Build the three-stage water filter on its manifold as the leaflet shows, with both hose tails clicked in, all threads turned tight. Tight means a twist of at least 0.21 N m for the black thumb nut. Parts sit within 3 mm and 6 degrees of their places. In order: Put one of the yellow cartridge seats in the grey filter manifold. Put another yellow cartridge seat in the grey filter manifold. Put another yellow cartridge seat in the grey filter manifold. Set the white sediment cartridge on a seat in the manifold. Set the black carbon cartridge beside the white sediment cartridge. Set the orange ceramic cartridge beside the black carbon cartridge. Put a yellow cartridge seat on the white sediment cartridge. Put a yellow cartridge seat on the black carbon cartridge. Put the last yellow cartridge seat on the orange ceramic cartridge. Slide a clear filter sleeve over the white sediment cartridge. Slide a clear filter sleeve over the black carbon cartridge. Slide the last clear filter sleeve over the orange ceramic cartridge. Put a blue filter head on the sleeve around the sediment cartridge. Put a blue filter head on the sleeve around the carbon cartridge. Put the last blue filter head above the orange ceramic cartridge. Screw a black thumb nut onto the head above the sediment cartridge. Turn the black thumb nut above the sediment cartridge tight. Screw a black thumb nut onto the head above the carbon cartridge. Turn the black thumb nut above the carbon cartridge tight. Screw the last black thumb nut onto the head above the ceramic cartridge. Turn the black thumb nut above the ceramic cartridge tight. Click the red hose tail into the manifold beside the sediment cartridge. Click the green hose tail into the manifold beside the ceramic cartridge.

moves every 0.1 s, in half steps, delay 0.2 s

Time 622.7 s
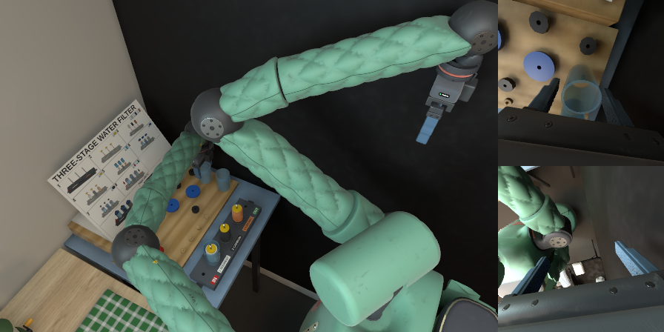C550 R595637392500600499552501586110e484632396 L451778477500600500547500588070e428704354

hold
hold
L501488496e508498508
L501470496
L504446491
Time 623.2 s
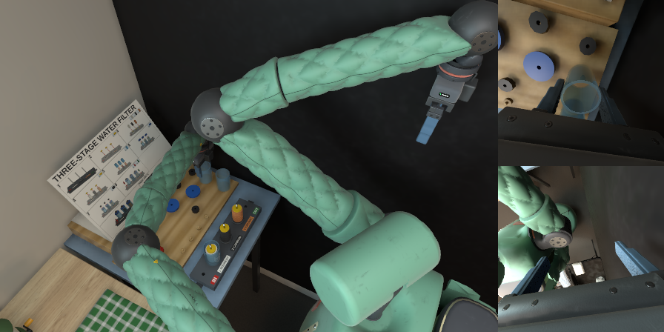C550 R595637392500600499552501586110e484632396 L451778477500600500547500588055e428704354

L506428483
L510414470
L516410453
L524416432
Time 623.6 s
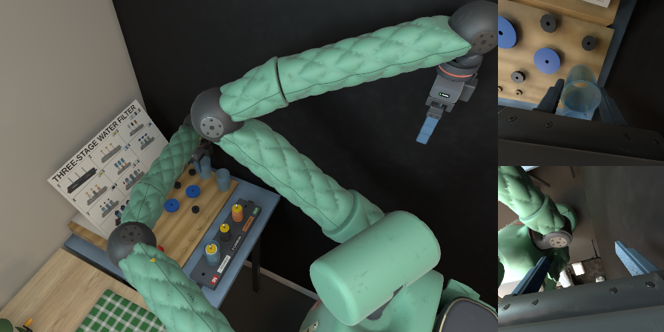C550 R595637392500600499552501586110e484632396 L452765474499600500547500588055e426695350

L528426416
L531440405
L535454397
L536466394
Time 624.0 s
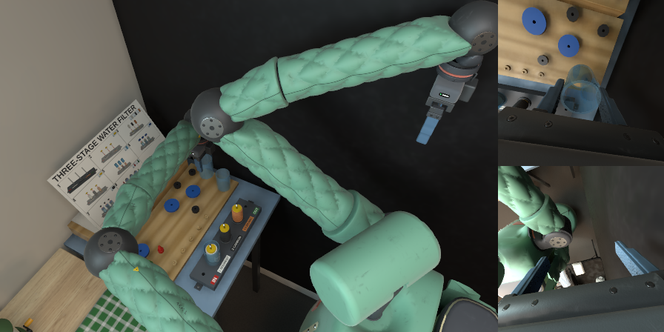C550 R595637392500600499552501586110e483632396 L457750459499600501547500588055e418685338

L538478392e462480432
L537484390
L539490390
L538496392
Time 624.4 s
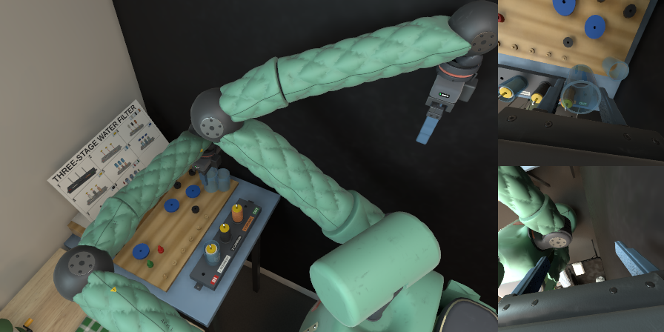C550 R595637392500600499552501586110e484632396 L464745437499600501547500588055e410679324

L538502394
L534506401
L528508414e478500451
L520508437
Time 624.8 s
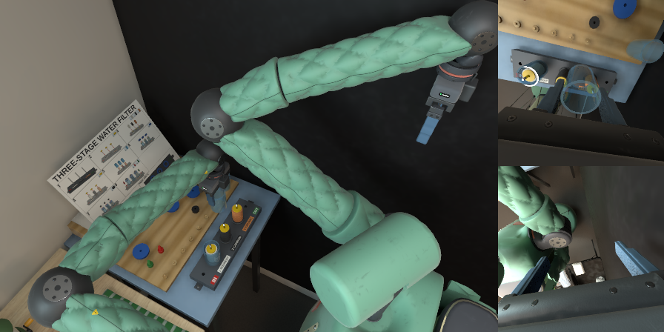C550 R595637392500600499552501586110e484632396 L471746417499600501547500588055e404677311

L515508456
L510504476
L505502487
hold
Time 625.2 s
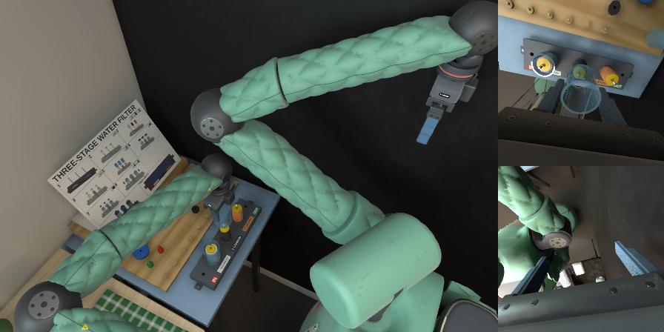C550 R595637392500600499552501586110e484632396 L475747407499600500547500588055e402676306

hold
L502496499
hold
hold
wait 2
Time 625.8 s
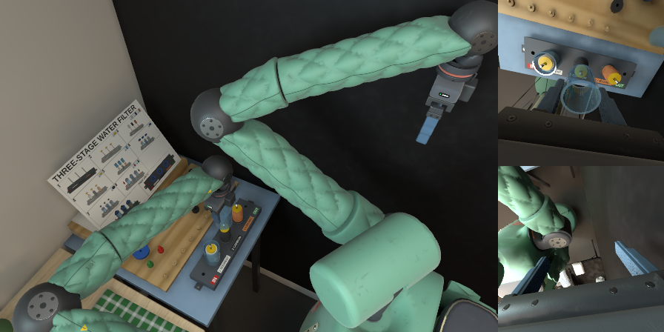C550 R595637392500600499552501586110e484632396 L475747407500600500547500588055e402676306

L500502498
L500510498
L500516498
L500520498
L500534498
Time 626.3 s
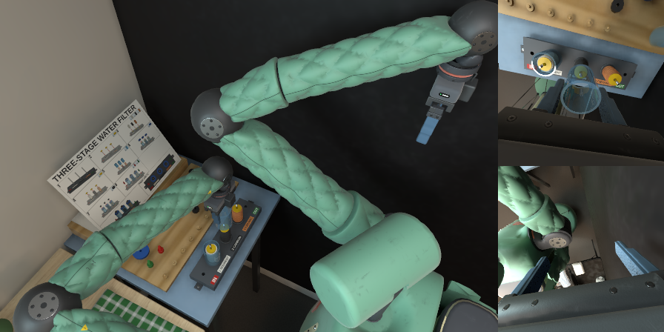C550 R595637392500600499552501586110e484632396 L475750407500600500547500588055e402678306

L502552499
L502570499e493542511
L501580496
L501574496
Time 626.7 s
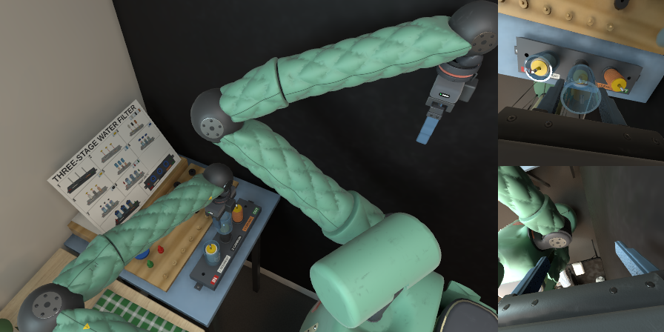C550 R595637392500600499552501586110e484632396 L475760407500600500547500588055e401683308

L501560496
L502536499
L500520498
L501506496
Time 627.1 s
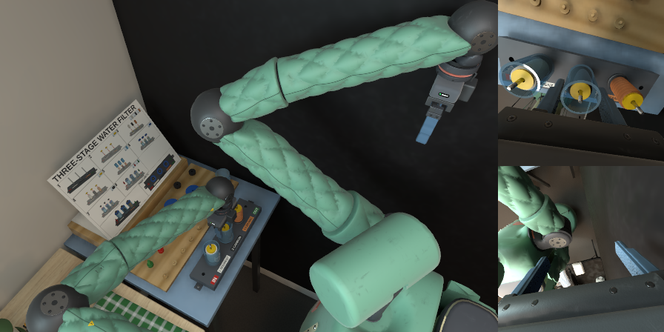C550 R595637392500600499552501586110e484632396 L475773407500600500547500588055e401690310

hold
hold
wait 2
L500498498
hold
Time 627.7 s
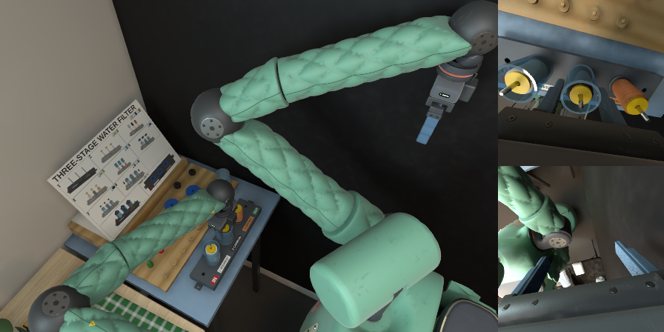C550 R595637392500600499552501586110e484632396 L475775407500600500547500588055e400691310

hold
hold
L500496498500500500515
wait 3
L501488496
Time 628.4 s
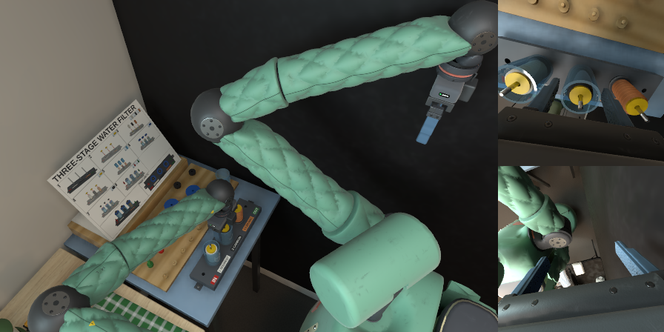C550 R595637392500600499552501586110e484632396 L474774407500600500547500588070e400691310

L501472496
L500448498
L500428498e501468488
L501418513e505462495
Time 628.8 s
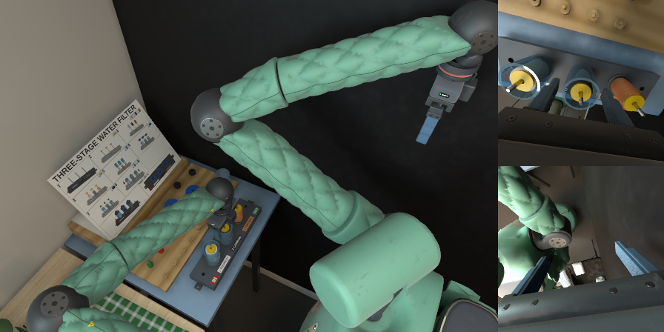C550 R595637392500600499552501586110e484632396 L474769407500600500547500588070e401689309

L499424535e514468516
L498446565e523484541
L495474594
L493498608
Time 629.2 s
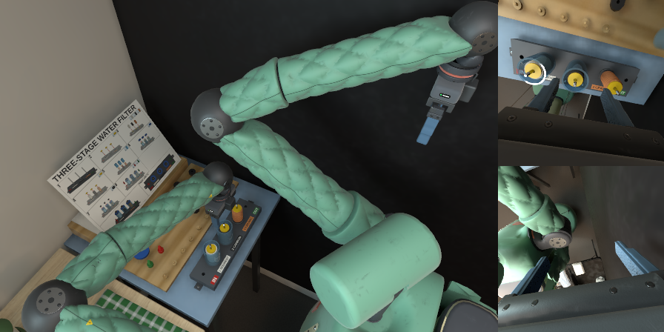C550 R595637392500600500552500586110e484632396 L474755414500600500547500588070e404681312

L493508614
L494512612
L494516610
L492520603
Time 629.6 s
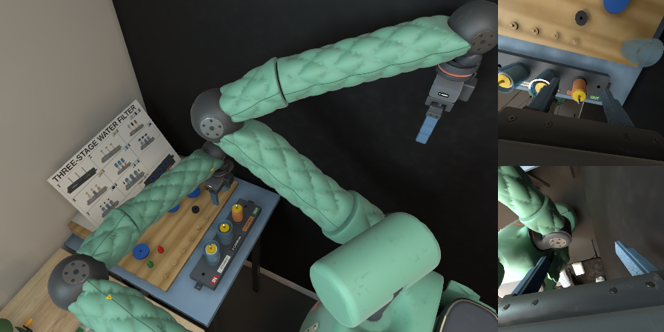C550 R595637393500600499552501586110e484632396 L472756437500600499547501588070e412684328

L492526605e550536579
L493526593
L496528580
L496526555
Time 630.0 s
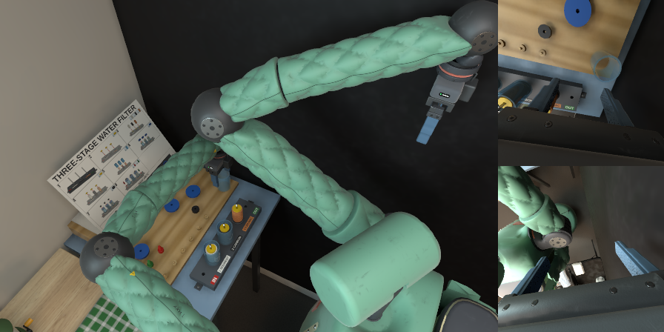C550 R595637392500600499552501586110e484632396 L471761458500600499547501588070e421690344

L496522530
L499516512
hold
hold
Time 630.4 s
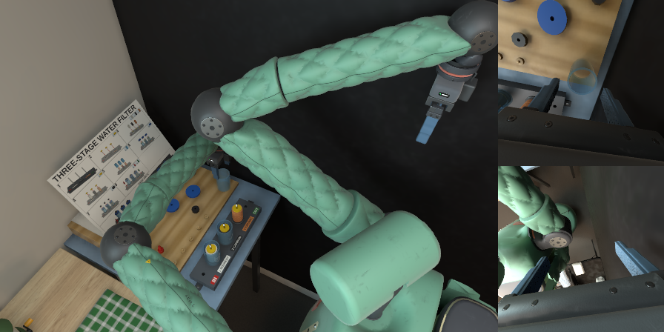C550 R595637392500600499552501586110e483632395 L470766467500600500547500588070e426694350

hold
hold
L500514498
L500532498500498498500
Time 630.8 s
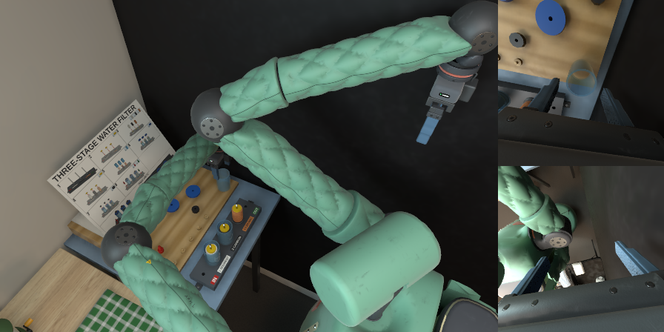C550 R595637392500600499552501586110e484632396 L470767467500600500547500588070e426694350

L500544498
L499542498
L501532496
L503520497
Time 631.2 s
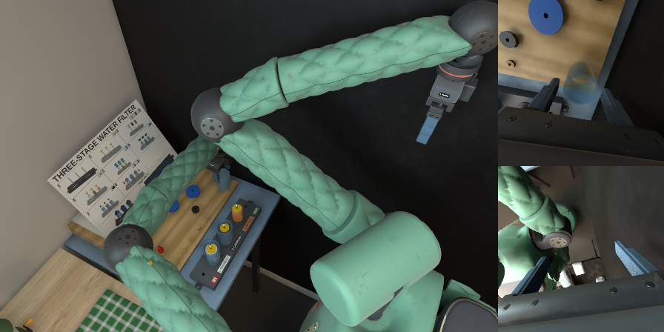C550 R595637392500600499552501586110e483632396 L470775467501600500546500589070e425699350

L503506497
hold
hold
hold
